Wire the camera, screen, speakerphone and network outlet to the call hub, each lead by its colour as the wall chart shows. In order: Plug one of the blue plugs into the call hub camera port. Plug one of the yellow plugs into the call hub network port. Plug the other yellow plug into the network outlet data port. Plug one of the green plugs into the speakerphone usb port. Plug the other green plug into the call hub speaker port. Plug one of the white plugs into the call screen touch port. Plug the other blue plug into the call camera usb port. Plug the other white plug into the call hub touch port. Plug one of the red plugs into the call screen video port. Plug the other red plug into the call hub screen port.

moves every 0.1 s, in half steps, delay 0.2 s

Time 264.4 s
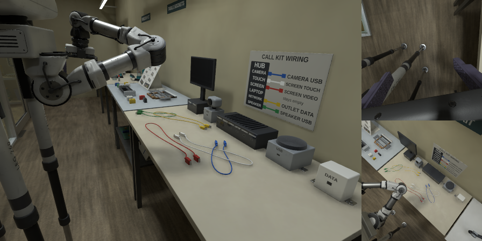C520 R385534489484599505585511552110e474504454

hold
B505501500
B516503500
B532505500
B546507500
B554508499
B555508499
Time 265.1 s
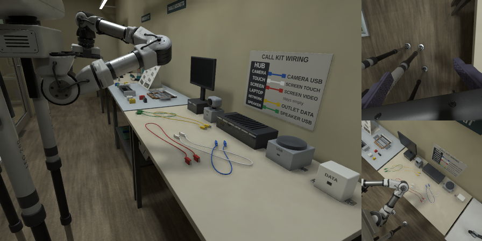C520 R393534493484599505585511552110e480504457

B551508500
B541506500
B527504500
B511502500
hold
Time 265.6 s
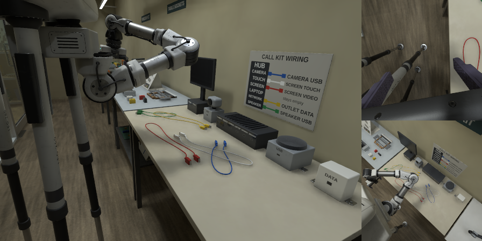C520 R418535503484599505585512552110e506504467

hold
hold
hold
hold
hold
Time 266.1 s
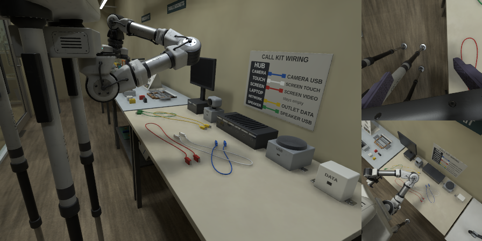C520 R419534503484599505585511552110e508504468

hold
R499500498
R496500495497500503500
R491500489494498507500e504500494
R486502482489498511500e504498489
R481500476487498514500e507498486
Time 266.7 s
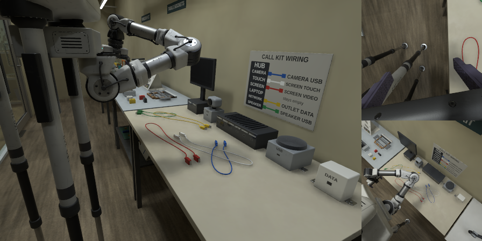C520 R418534503482598503584513552110e508504468

R475498472485498520500e508500483
R471494467482500523500e509500481
R467488464479502527500e510502478
R464482461477502532500e511500474
R459474461474504535500e512498471
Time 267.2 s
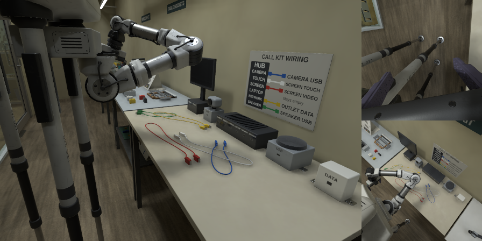C520 R412534495466594490580534549110e510503465

R456464462473508540500e513502468
R454454468471512543500e514506468
R455444476468516546500e513502464
R456432488467520549500e515500459
R460422504467526551500e512500458
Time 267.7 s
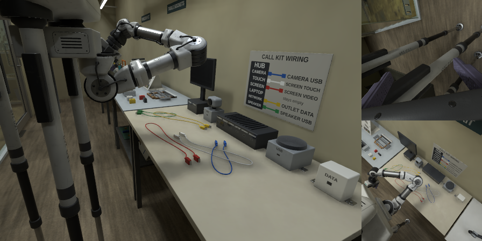C520 R400525486435571473564570531110e513503457

R469414520466532552500e512504458
R482412538464538553500e513504453
R495414559461544551500e511502450
R510418579460550550500e510502448
R529428594459556546500e508504447
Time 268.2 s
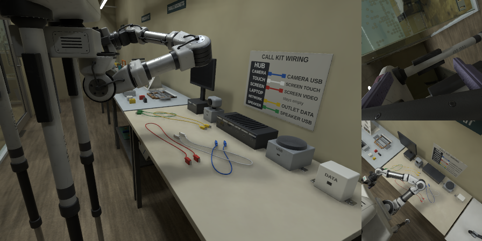C520 R392503490405525481527596491110e516503446

R550444607455560543500e507504445
R569466616452562540500e505504446
R588490619450564536500e502504445
R603516615446566532500e500502444
R616540603442564527500e500502444
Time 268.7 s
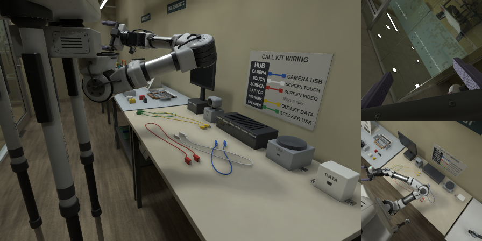C520 R404489517406488532473584452110e518503432

R623566584440560522500e496502445
R625590564437556520500e496504445
R624608540434554519500e493504444
R632622518431552517500e490504441
R658628493431554512500e487512429
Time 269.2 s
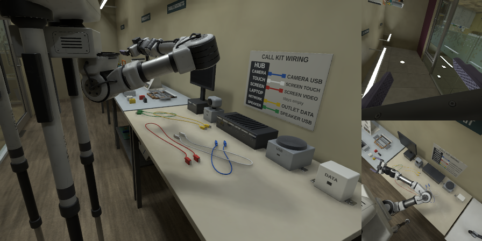C520 R435504540440503580428543445110e517503417

R692624470438556503500e485524415
R725608445447554494500e479534405
R740594419455552487500e472540403
R733586394460546487500e465544404
R709582369459542491500e461546408
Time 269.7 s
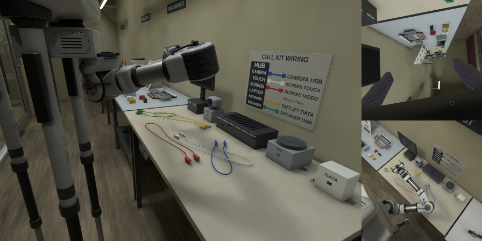C520 R484536533483548586405515473110e513509396

R678580352461536495500e456544419
R645574346462530499500e456540428
R616570344465524504500e456536438
R590564348469520509500e453528442
R568558358473516509500e458530453
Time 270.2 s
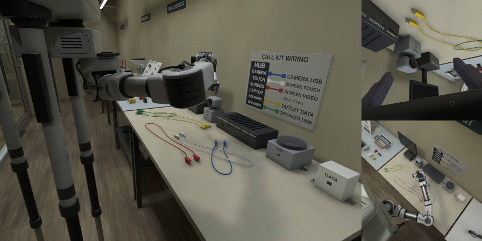C520 R532557496510575565401514499110e503522373

R549550370476512510500e460528458
R532544386481508510500e464518466
R521538402482506510500e471520473
R514526420486506508500
R509520440491506508500
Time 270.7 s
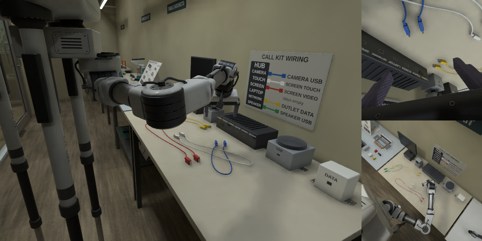C520 R545571461508588547400505508110e491530360

R504516459493502505500
R503508477496502502500
R501504491
hold
R500500500
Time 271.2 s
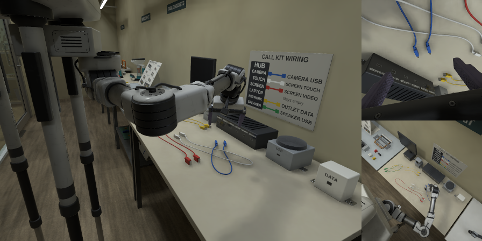C520 R547575449505591541401500511110e486533356

hold
R501502502499500498460
R505522511499500487460
R508542523498500475460
R508552529497500467460
R508552529494500466460
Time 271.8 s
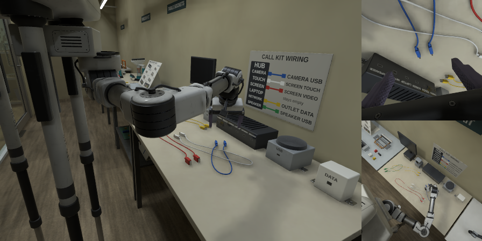C520 R547579451510591540401507511097e486533356

R509552527497500467460
R509552527497500468460
R506552524496502469471
R502548521497500473500
R501532513498500481500
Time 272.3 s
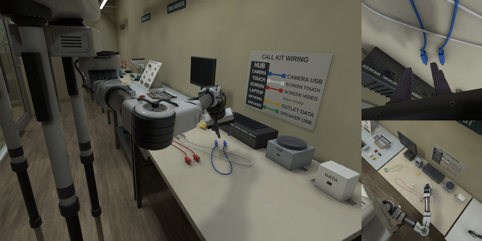C520 R549593458537585537407536510025e485541356

R502516504
hold
hold
R500500500
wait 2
R501510508501490497500e502496499
R504520515501484497500
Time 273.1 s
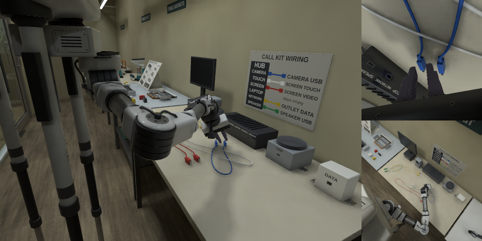C520 R550599461547581536412546509018e485547357

R503520512500488500500
R501514506
R501510502
R503510501
R507508501
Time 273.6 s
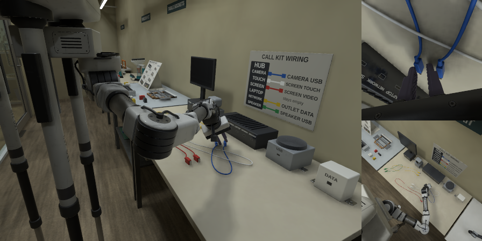C520 R550602463545580540412548502018e486547357

R513508501
R513510501
R511510500
R504508500499500509500
R504506500501500517500
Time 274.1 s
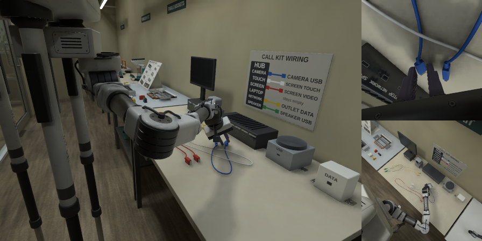C520 R553602463545580540412548502018e487547358

R505508502501500528500
R505508502500500535500
R505508502501500537500
R504508500501500537500e528492525
R504508500501500537500e530496529
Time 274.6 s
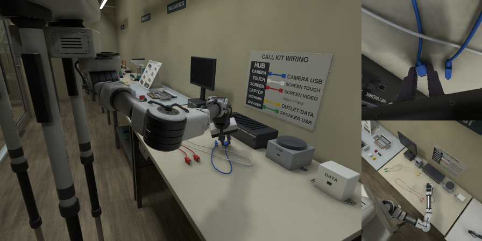C520 R554604463526588540404527502018e491544361

R504508500502500534500e527502528
R503504501502500521500
hold
hold
R500502500500500500491
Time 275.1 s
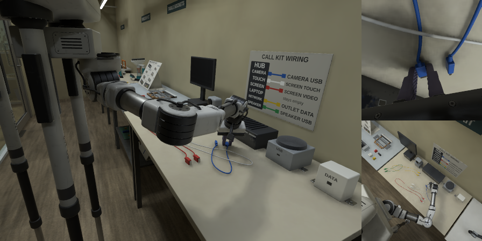C520 R554605463501591541400500502018e498544367

R500502500498500501491
R500502500498500501491
R500502500500500500492
R500502500500500500492
R498502501500500500492
hold
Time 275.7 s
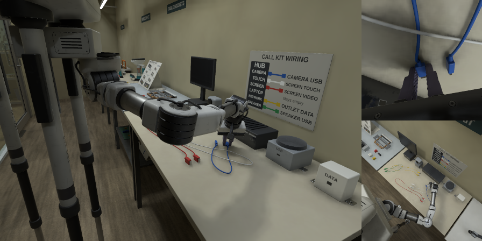C520 R554605463501591541400500502016e498544368

hold
R500502500
hold
hold
R500466504500508500500
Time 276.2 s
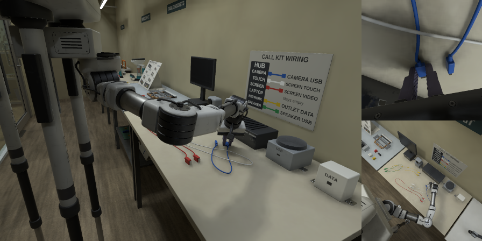C520 R554605463501591541400500502016e498544368

R498430512500516500500
R495416519498522501500e507444501
R494428531498526501500
R491450541498532501500
R490470548500536500500
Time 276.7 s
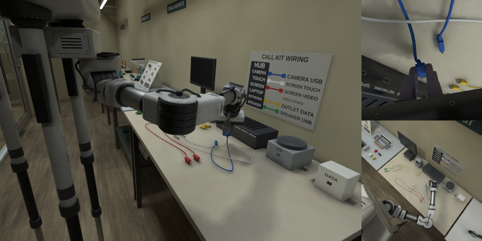C520 R554591466506592539401500515016e499537367

R490486552500538500500
R490494552498536501500
R489500550498536501500e527472538
R487500547498538501500
R486500543499538503500
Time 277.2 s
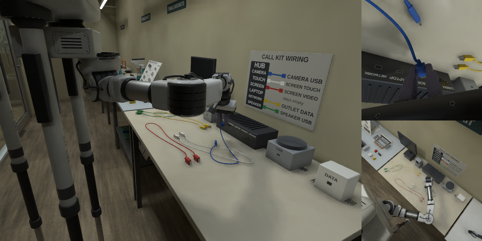C520 R551586479518592534411501546016e504528374

R484502539499538503500
R483502536498538501500
R481500532498538501500
R480500530498536501500e520482548
R485502530499536503500e520486546
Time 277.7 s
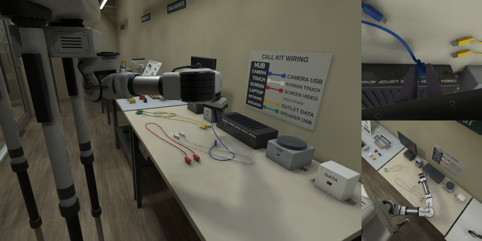C520 R547586489528593525433501574016e511523386

R498504536499532503500e522492556
R512506538499526503500
R513506529500516500500
R506504515500508500500
hold
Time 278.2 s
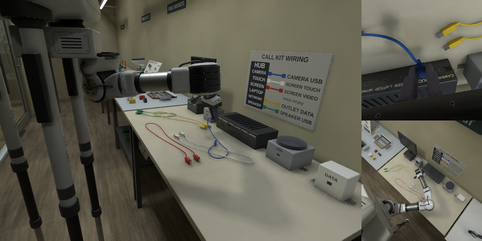C520 R546587499532594515456501590016e517521399

hold
hold
R494512518502502499500
R490524537
R488532544
R491532541
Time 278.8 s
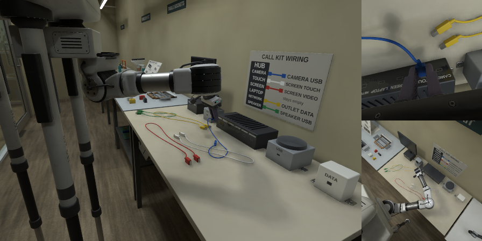C520 R546589502533593515459500591016e518522403

R501526532
R509520522e505508522
R510514513e503504512
R507506506e501500502
hold
